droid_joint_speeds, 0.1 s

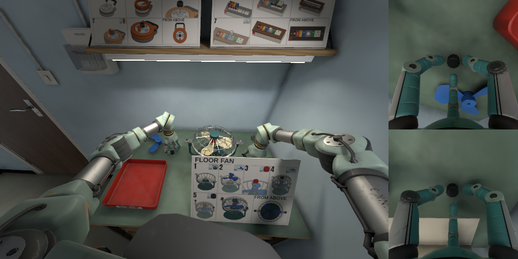R joints 85 18 -127 53 -87 67 -59, 621 -208 896, 0 0 -100, -33 -94 -1, 40, tips 0 -28 147, 24 14 147, -24 14 147. L joints 62 29 -66 56 -147 101 156, 610 281 894, 0 0 -100, -96 29 0, 39, tips 0 28 147, 24 -14 146, -24 -14 147. Torso joints 497. Base. Head 13 41. Camera 112 19 1541, 74 17 -66, 22 -98 0

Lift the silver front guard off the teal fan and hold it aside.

[0.54, 0.25, 0.03, 0.54, -0.10, 0.35, 0.06, 0.67, 0.000, -0.010, 0.000, 0.000, 0.000, 0.000, 0.000, 0.000, 0.000, 0.26, 0.37, -0.22, 0.82, 0.13, 0.05, -0.92, 0.69, 0.000, 0.000, 0.000, 0.000, 0.000, 0.000, 0.000, 0.000, 0.000, -0.010, 0.000, 0.000, 0.00, 0.00, 0.00]
